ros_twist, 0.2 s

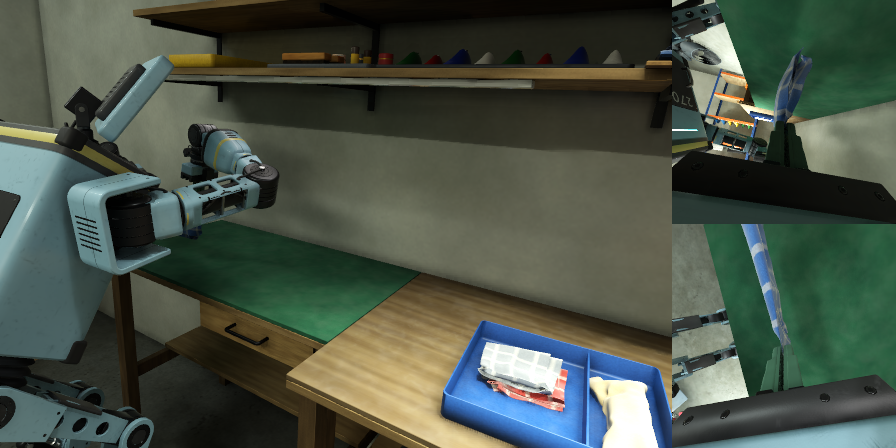R 476 -11 198, 0 17 -99, 100 0 0, 3. L 473 249 189, 0 -85 -52, 100 0 0, 3. Base. Camera -477 -1053 513, 84 47 -27, 50 -86 5

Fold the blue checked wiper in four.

right_twist: {linear: {x: 0.000, y: 0.000, z: 0.000}, angular: {x: 0.00, y: 0.00, z: 0.00}}
right_gripper: {position: 0.000}
left_twist: {linear: {x: 0.000, y: 0.000, z: 0.000}, angular: {x: 0.00, y: 0.00, z: 0.00}}
left_gripper: {position: 0.000}
cmd_vel: {linear: {x: 0.000, y: 0.000}, angular: {z: 0.00}}
